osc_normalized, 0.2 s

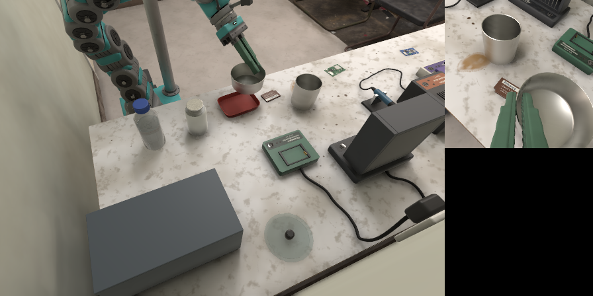R 435 336 889, 63 36 -68, 57 -82 10, 6. Camera 947 27 1334, -54 21 -81, 38 92 -1

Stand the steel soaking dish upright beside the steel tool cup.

[-0.113, 0.277, -0.018, -0.002, -0.011, 0.117, 0.99]
